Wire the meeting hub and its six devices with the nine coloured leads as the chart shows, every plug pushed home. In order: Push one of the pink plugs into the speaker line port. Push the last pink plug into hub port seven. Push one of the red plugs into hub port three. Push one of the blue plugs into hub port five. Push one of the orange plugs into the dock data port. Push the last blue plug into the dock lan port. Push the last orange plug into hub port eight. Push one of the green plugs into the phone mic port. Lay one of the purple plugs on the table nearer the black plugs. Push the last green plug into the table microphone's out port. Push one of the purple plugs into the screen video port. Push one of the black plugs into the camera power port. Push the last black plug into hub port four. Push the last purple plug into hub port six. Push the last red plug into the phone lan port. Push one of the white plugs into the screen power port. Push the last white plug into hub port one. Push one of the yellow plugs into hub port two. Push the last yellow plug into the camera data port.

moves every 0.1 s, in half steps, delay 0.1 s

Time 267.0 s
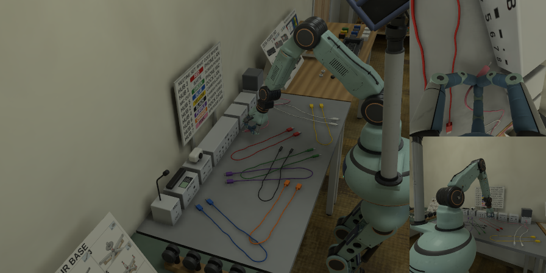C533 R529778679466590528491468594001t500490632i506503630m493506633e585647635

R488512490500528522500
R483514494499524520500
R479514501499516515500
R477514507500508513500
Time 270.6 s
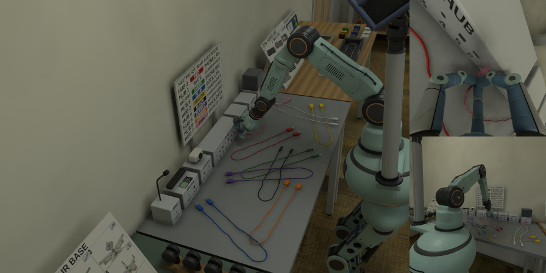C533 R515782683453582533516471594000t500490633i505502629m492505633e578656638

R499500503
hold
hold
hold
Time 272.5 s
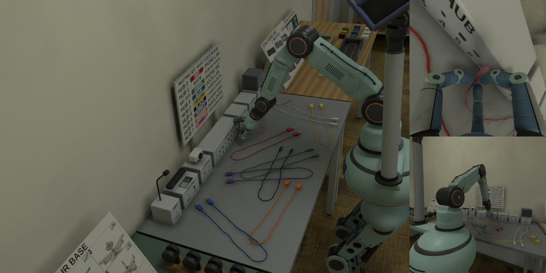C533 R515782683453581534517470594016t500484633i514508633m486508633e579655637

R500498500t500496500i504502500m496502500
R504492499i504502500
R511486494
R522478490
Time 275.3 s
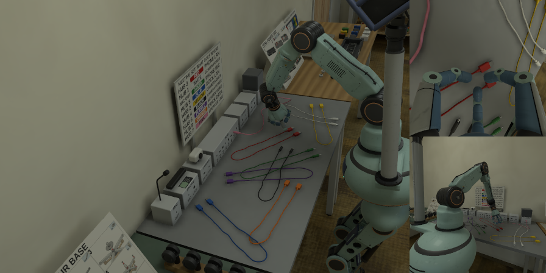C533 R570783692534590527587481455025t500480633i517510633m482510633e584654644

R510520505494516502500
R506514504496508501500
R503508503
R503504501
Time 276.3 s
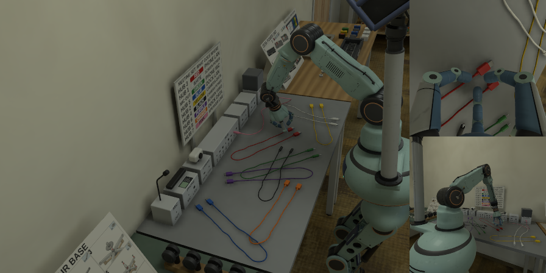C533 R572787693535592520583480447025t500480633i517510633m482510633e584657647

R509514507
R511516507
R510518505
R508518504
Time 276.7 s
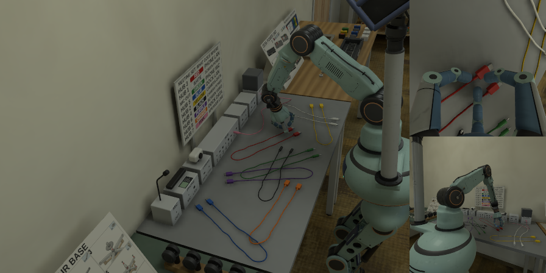C533 R574790694535592520583480447025t500480633i517510633m482510633e584659649

R503516503501500497500
R501512502t500505500i496497500m505497500
R498510501
R500506500t500505500i496497500m505497500
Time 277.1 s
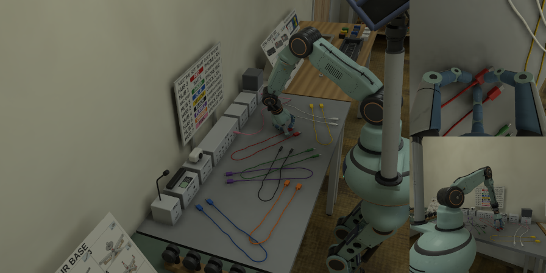C533 R575792695536591520582479447021t500482633i517510633m484509633e584661650

Rt500504500i495497500m505497500
R498508501t500504500m503499500
Rt500504500m501500499
Rt500499500
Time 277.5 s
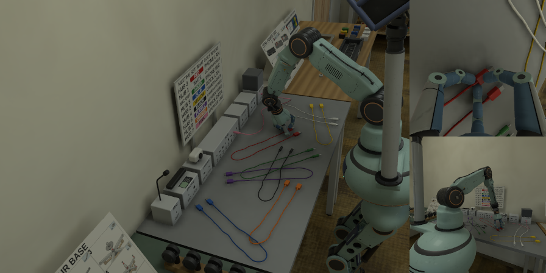C533 R575792695536591520582479447015t500487633i516510633m487508634e583662650

R500510500
Rt500502498i497497498m504497497
R499508498499500503500t500507496i492495495m509495494
R497506499t500510494i487492492m514492490
R500498500t500511493i487492492m514491489
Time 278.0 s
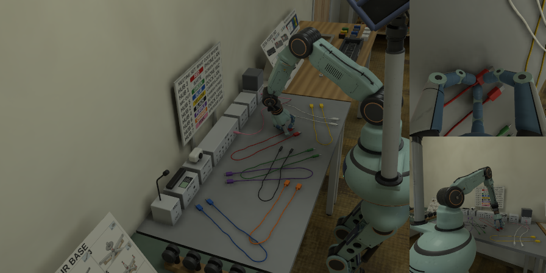C533 R575793695536591520582480447012t500488632i514508630m488508633e584661650

R501490502i493496498
R500482500t500505497i499499501m507495495
R500480500i499499501m507494495
R500478500t500506497i498499500m508494495
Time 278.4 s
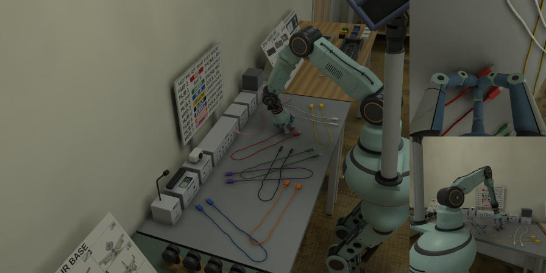C533 R575790695535591520582480447002t500491631i507504627m492506631e585659649

R500478500
R500482500
R500484500
R500490500t500507496i497498499m508493493
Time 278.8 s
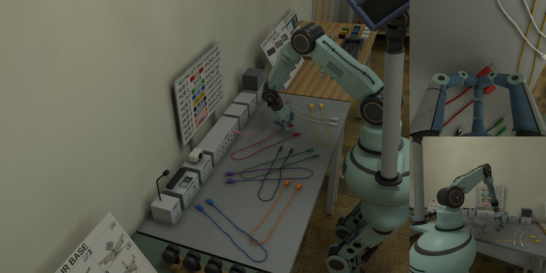C533 R575786695535591520582480447002t500492632i507504628m492506632e586656648

R500494500
hold
hold
hold
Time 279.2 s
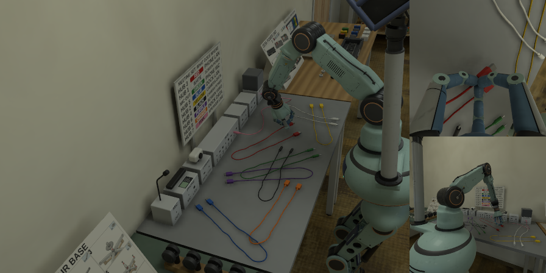C533 R575785695535591520582480447001t500492632i507504628m492507632e586656647

R500492500
R499482498
R497470497504494500500
R493460494507486502500
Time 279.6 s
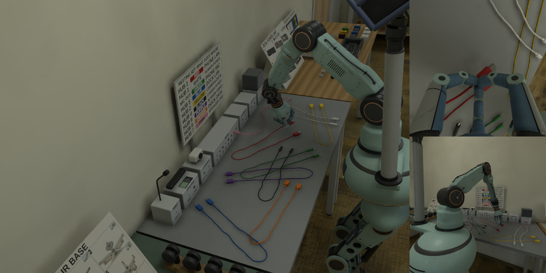C533 R575781695535591522583481448001t500492632i507504628m492507632e587653646

R489460487508476499500
R482462481509466496500
R475466473509458495500
R468470467509452496500
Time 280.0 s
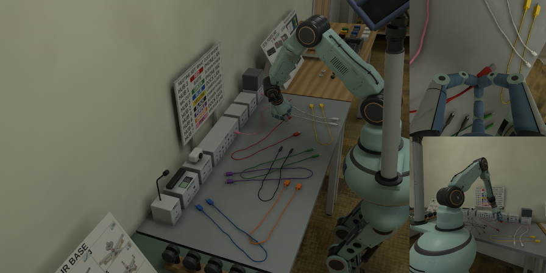C533 R571773691529589535593482468001t500492632i507504628m492507632e588645637

R463476463509448496500
R459480458509446495500
R453486456507446495500t500508494i495497497m510492491
R451490454504446499500t500509493i494496496m512491490
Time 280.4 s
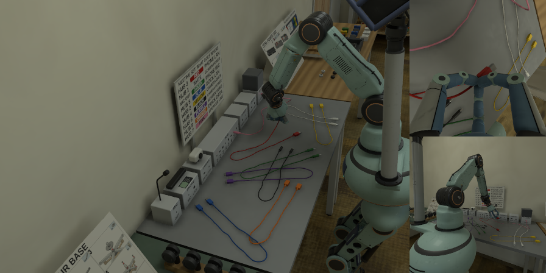C533 R561768683515585550598479506001t500492632i507504628m492507632e588639628

R449494451502444499500t500510493i493496495m513490489
R447494449502444499500
R444500448502446499500
R442502449500446500500t500511493i493495495
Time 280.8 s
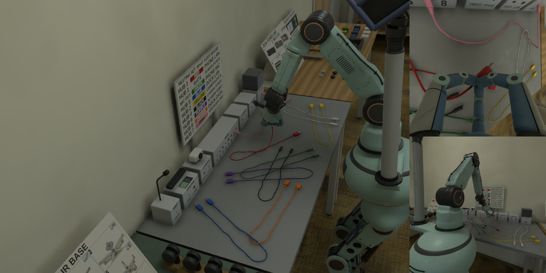C533 R549767672494584554587478544001t500492633i506504628m493507633e588637621

R441506450500446500500
R439510450500446500500
R434514450497446499500
R432516451497446499500
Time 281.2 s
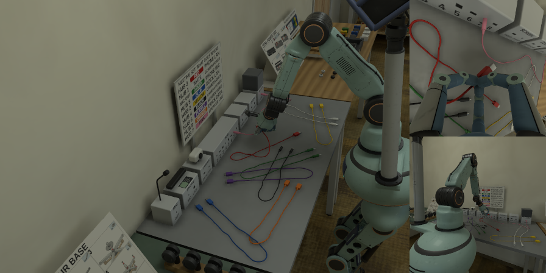C533 R535769661474584547562477575001t500493633i506504629m493507633e585638618

R433520452497446499500
R433526457497448499500
R435528464499452498500
R440532471500456496500
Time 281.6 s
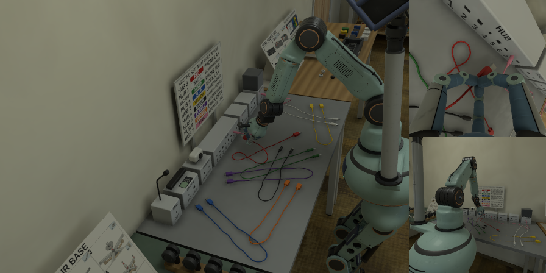C533 R521775651460585534529476593001t500493633i506504629m493507633e580642618

R445532480500464496500
R452530492501472497500
R460526500501482502500
R470520505501490502500
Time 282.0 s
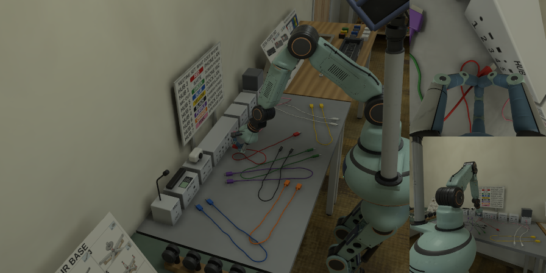C533 R510781648456586526508475596000t500493633i506504629m493507633e574650620

R481510505t500509493i494496496m512490490
R491504504t500508494i495497497m510491491
R496502501
R498500501
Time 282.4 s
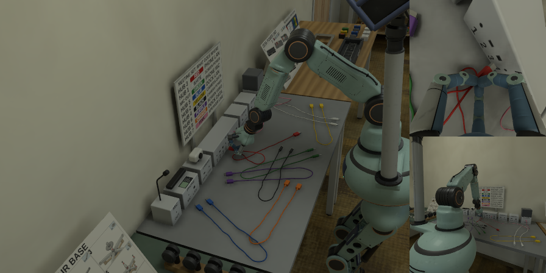C533 R507783649455586525506474597001t500493633i506504629m493507633e573652620

hold
hold
hold
R494500502499500503500
R488500502
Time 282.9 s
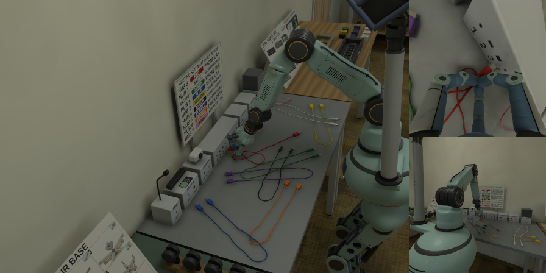C533 R507783649454585525506475597001t500493633i506504629m493507633e573652620

R486500503496500501500
R486500503
R491500504
R491500504
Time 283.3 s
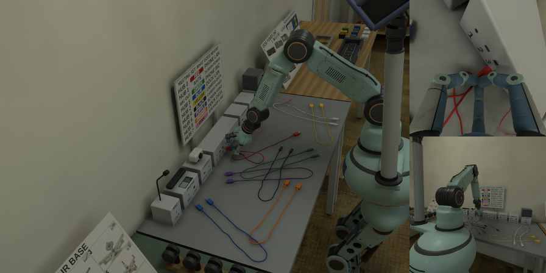C533 R504783649454585524506476597001t500493633i506504629m493507633e572653621

R491500504
R491500504
R493500503
hold
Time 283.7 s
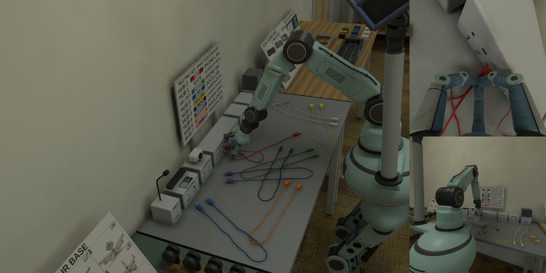C533 R503783650454586524506477597001t500493633i506504629m493507633e572654621

Rt500509493i494496496m511491490
Rt500510493i493495495m512490489
Rt500511492i492495494m514489488
R495498504
R491498505
R489498506
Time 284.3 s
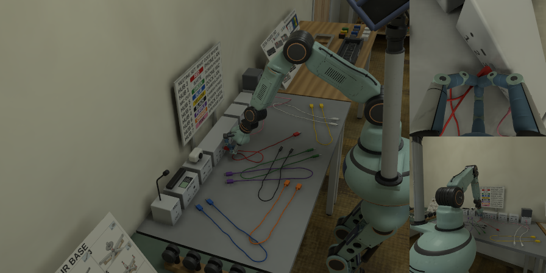C533 R502783650454586524506477597000t500493633i506504629m493507634e572654621

R489498504
R487498505
R486498507
R484498508
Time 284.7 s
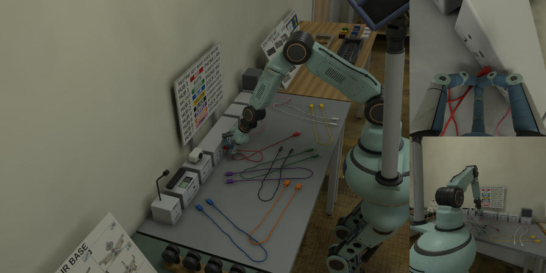C533 R501782651454586523506477597000t500493633i506504629m493507634e571654622

R484500508
R484500508
R480500510
R498502501500500500500
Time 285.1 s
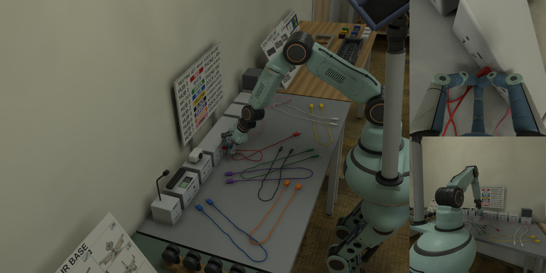C533 R500783651455586523506477597000t500492633i506504629m492506633e571655622

R498500501501500502500
hold
hold
hold
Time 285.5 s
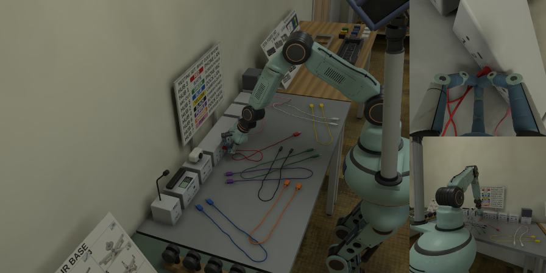C533 R500783651454586523506477597000t500493633i506504629m493507634e571655622

hold
R498498501
R500498500
R502500499
hold
Rt500509494i495497497m510491491
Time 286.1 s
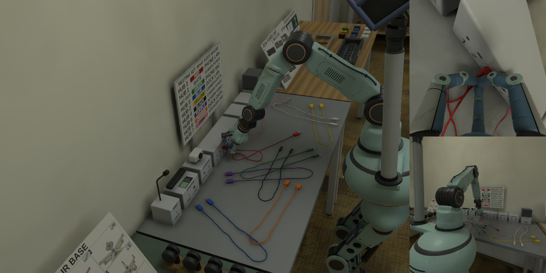C533 R500782651454586523506477597000t500493633i506504630m493507634e571654622

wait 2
Rt500505495i498498498m506494493
Rt500497498i503501501m499498497
Rt500492499i507504502m494501498
R500500500t500492500i508504503m493501499
Ri508504503m494502500
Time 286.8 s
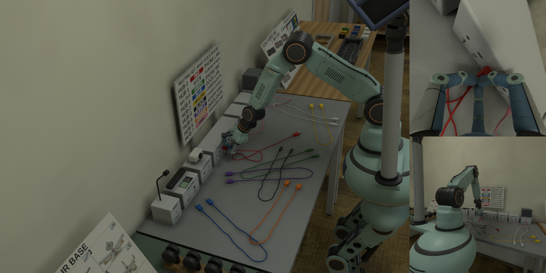C533 R501782651454586523506477597008t500488632i509506630m490507632e571654622

Ri506503503m497501501
Ri506503504
R498498501t500495500i510506504m496502501
R502492499i512507504
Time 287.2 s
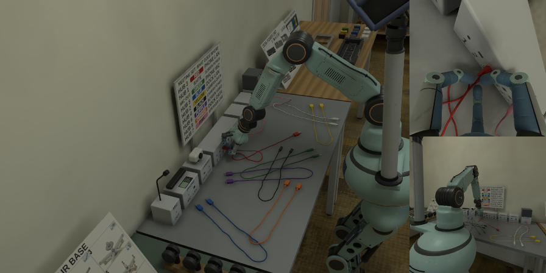C533 R501782651454586523506477597016t500483633i512507631m485508633e571654622

R507484495i512507504m497502500
R513476482i508504502
R514470469500498500500
R508472448501496502500i498499499
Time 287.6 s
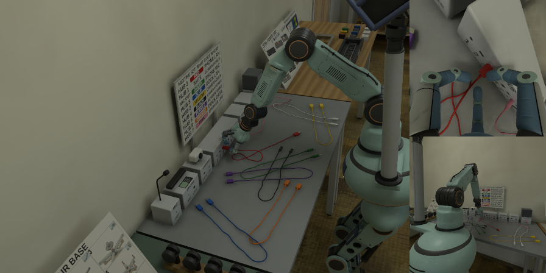C533 R503778647453585523505477597029t500479633i523513634m482510633e574649619

R496478427501498504500i496497499
R483486408506500504500i495497499
R474492397508502505500i497498499
R467496389509504507500
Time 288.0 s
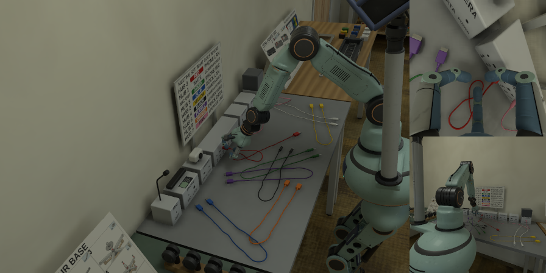C533 R500774628450583526506473596026t500479633i518510633m482510633e573646607

R460500387511504507500
R456504388512506504500
R455506385510510503500
R452506388507512502500
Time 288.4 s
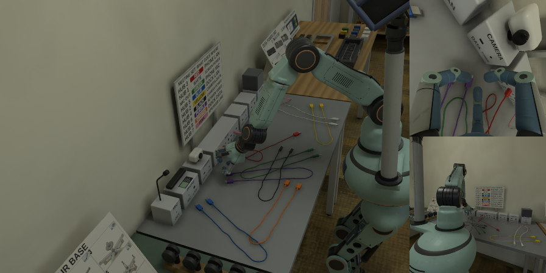C533 R491774604449579535512466593026t500479633i518510633m482510633e568652590

R450508389506516500500
R451512392502520499500
R452514396497522497500
R455516408492524495500
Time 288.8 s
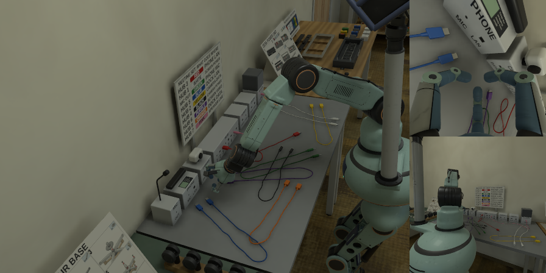C533 R480777581456579543524464590026t500479633i518510633m482510633e563663574

R458518415486526492500
R463520430482524492500
R469518445480520493500
R476518464482516492500
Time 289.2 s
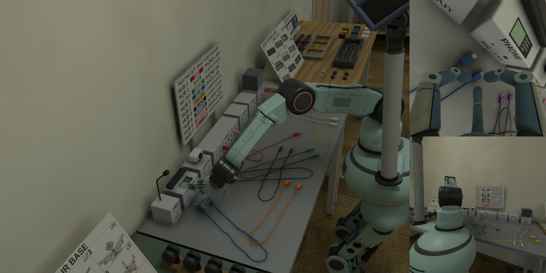C533 R473781565469586540538473588026t500479633i518510633m482510633e559678567

R482520475482514492500
R484522487487510494500
R488520496492506496500
R494516500
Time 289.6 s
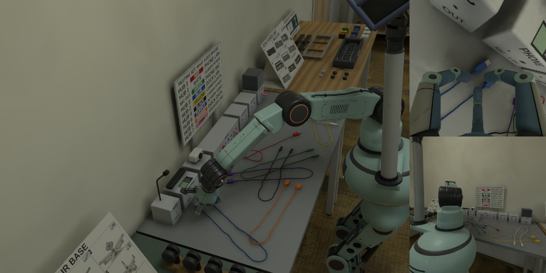C533 R470785561477591534544479587026t500479633i518510633m482510633e556688567

R499508503
hold
hold
R498500501
hold
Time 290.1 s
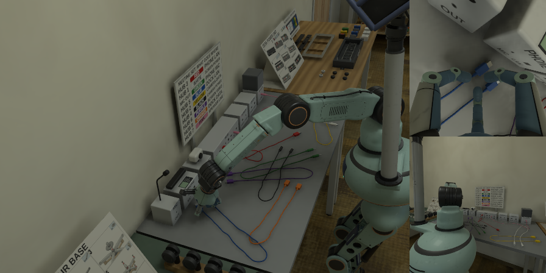C533 R469786562476591534544479587026t500479633i518510633m482510633e556689567

hold
hold
R498504501
R497510503
R494516507498502501500
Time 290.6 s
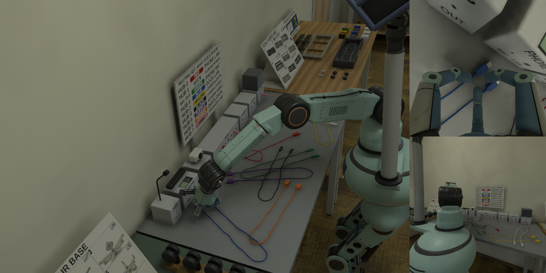C533 R469787562476591534544479587026t500479633i518510633m482510633e556690567

R493518509
R494518507
R495516504
R497516503
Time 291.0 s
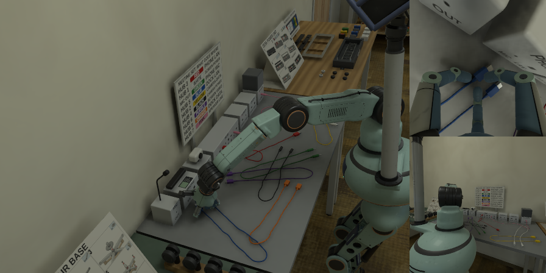C533 R468791563477591533545480587026t500479633i518510633m482510633e555694568

R499514503t500505500i495498500m505497500
R498510501
R500510500t500504500
Rt500504500i496497500m505497500
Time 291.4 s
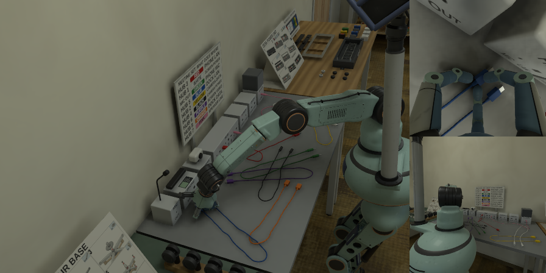C533 R467792564476591533545480587019t500483633i517510632m486508633e555695568

Rt500504500i496497500m501500499
R502512499t500504500m500500499
Rt500504500i499500500
Rt500502497i495497497m506496496
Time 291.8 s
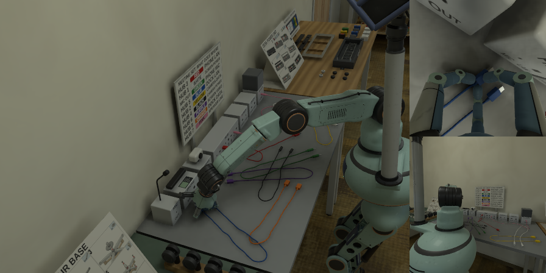C533 R467792564476591533545480587017t500487633i517510633m486508633e555695568

Rt500506495i490493494m512493493
Rt500508493i486491491m515491490
R501506502i489493495
R499500503t500507495i493496498
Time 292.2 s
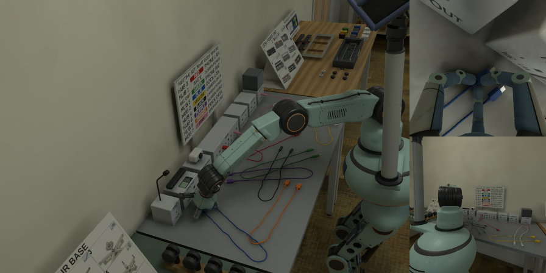C533 R468793563476591533545480587003t500490630i508504625m492506630e555695568

R498490501t500506497i497499501m509494494
R500482500t500505498i499500502m507495495
R500478500i499500501m508495495
R500478500t500506497i498499500m508494494
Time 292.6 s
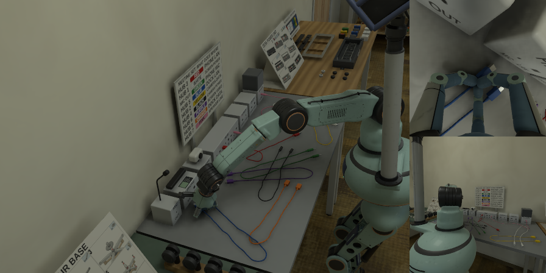C533 R467790564476591533545480587002t500491631i507504627m492506631e555693568

R500480500
R500480500
R500484500
R500490500
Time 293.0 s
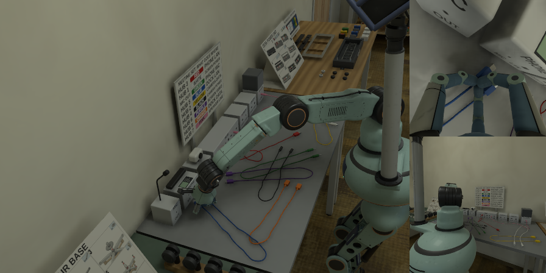C533 R467786564476591533545480587002t500491632i507504627m492506632e556690568

R500494500
hold
hold
hold
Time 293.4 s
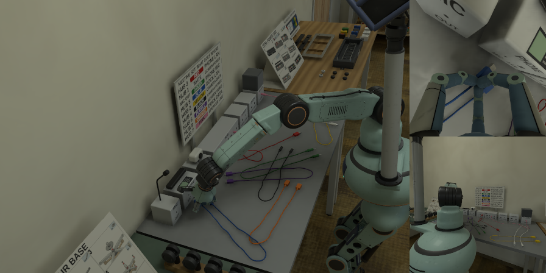C533 R467785564476591533545480587002t500491632i507504627m492506632e556689568

R500492500
R502480499
R504466500503498501500
R510456503506496504500t500506496i497498499m509493493
R519450510511492507500
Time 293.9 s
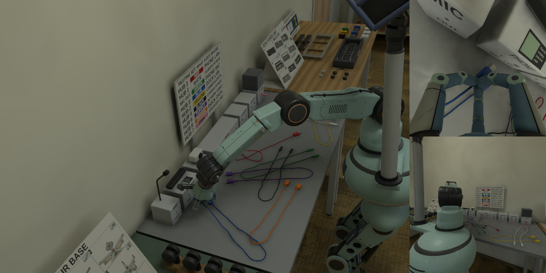C533 R468780564475591534544479587002t500491632i507504628m492506632e557682568

R526450518515490507500
R535452530518486508500
R544456543520484507500
R551462558522482507500
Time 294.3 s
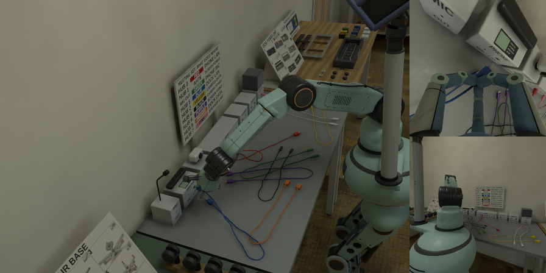C533 R474769569466584541538472588001t500491632i507503628m493506632e563665570

R555470567522482507500t500508495i495498498m510493492
R559474578517480506500t500507496i496498499m509493493
R562480586512480504500
R567488594509482501500t500508495i496498498m510493492
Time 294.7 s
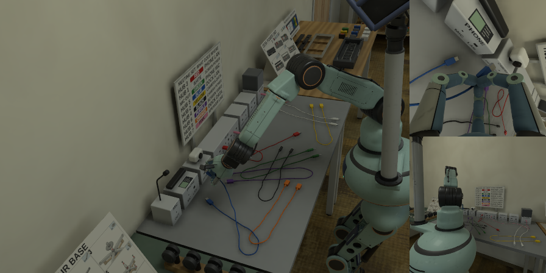C533 R486762585455576547526462588001t500491633i506504629m493506633e571650578

R566494597504484500500
R565498604500486500500
R562502607497488499500
R560508608494492496500
